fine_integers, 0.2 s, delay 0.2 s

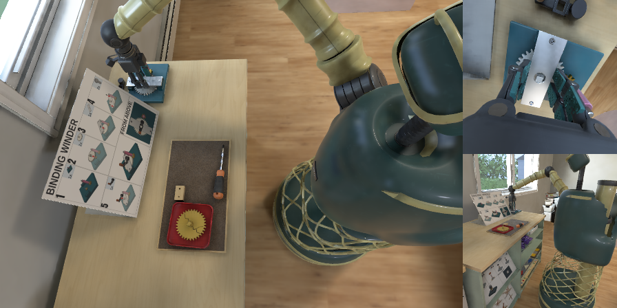R 832 -394 814, 0 0 -100, -2 -100 0, 43. Base. Camera 395 270 1668, 8 -37 -93, -100 -2 -8
83249,-39446,81396,31392,-308,64,4348,0,0,0

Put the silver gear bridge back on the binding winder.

83279,-39455,81186,31380,-318,60,3368,7,0,4
